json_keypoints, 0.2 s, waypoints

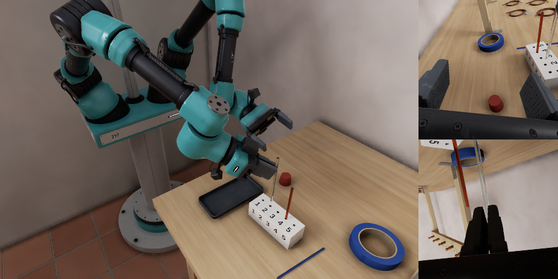R 804 49 179, 58 66 -48, -75 66 1, 5. L 695 185 165, 99 3 -16, -4 -92 -40, 94. Camera 1126 -316 612, -69 43 -58, 56 83 -4
{"right": {"points": [735.2, -30.8, 235.6, 813.7, 40.8, 178.5, 795.2, 57.0, 178.7]}, "left": {"points": [576.5, 181.2, 184.3, 692.5, 132.2, 142.1, 697.1, 236.8, 187.2]}}

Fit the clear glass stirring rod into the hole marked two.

{"right": {"points": [735.1, -30.8, 236.7, 811.8, 42.5, 179.7, 796.6, 55.6, 179.7]}, "left": {"points": [572.6, 179.9, 179.3, 689.6, 129.8, 141.3, 694.1, 232.2, 191.3]}}
